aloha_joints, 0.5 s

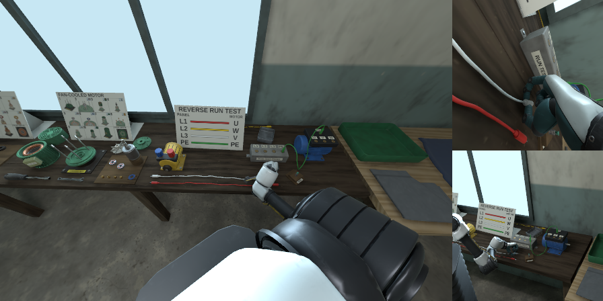R joints -19 27 97 -22 -65 43, 289 -496 803, -25 -41 -88, 84 -54 2, 0, tips 15 37 104, 26 55 106, 7 44 64, -9 41 57, -21 41 52. Torso joints 427. Base. Head -33 49. Camera 55 -46 1526, 55 -35 -76, -54 -84 0
[-0.331, 0.464, 1.689, -0.386, -1.139, 0.744, 0.00, 0.015, 0.037, 0.104, 0.026, 0.055, 0.106, 0.007, 0.044, 0.064, -0.009, 0.041, 0.057, -0.021, 0.041, 0.052, 0.427, 0.000, 0.000, 0.000, -0.570, 0.856]

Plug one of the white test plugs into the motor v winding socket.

[-0.341, 0.495, 1.741, -0.342, -1.197, 0.700, 0.00, 0.021, 0.049, 0.098, 0.021, 0.044, 0.099, 0.007, 0.044, 0.063, -0.010, 0.042, 0.057, -0.021, 0.041, 0.051, 0.426, 0.000, 0.000, 0.000, -0.570, 0.856]
